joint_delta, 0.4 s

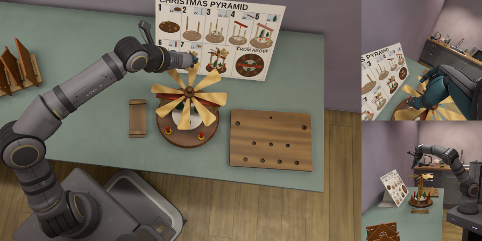R joints 26 32 -79 82 16 51 58, 79 -528 339, 21 -32 -92, -85 -53 -1, 29, tips 13 11 105, 13 68 105, 6 36 61. Torso joints 594. Base. Camera -192 -213 1192, 18 -20 -96, -76 -65 -1

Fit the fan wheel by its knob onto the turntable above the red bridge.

R496522513485530453550501t501500500i500501500m500500501 B500500500
